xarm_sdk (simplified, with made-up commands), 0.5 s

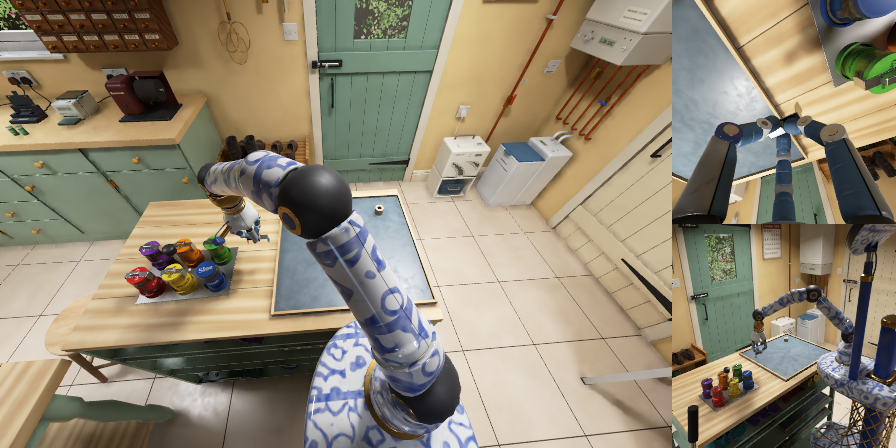R 480 368 160, 14 -3 -99, 83 55 10, 8, tips 0 -14 146, 8 4 144, -12 6 146. Base. Head -4 50. Camera 17 145 743, 64 -5 -76, -8 -100 0
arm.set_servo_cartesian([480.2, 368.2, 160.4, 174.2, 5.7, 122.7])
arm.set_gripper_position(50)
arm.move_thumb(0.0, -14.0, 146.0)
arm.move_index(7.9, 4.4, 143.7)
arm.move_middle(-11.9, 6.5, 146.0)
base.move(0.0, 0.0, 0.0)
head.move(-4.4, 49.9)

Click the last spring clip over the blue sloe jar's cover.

arm.set_servo_cartesian([422.6, 478.8, 167.0, 174.0, 5.5, 122.1])
arm.set_gripper_position(0)
arm.move_thumb(0.0, -10.2, 144.4)
arm.move_index(9.4, 4.7, 144.3)
arm.move_middle(-10.0, 3.6, 145.2)
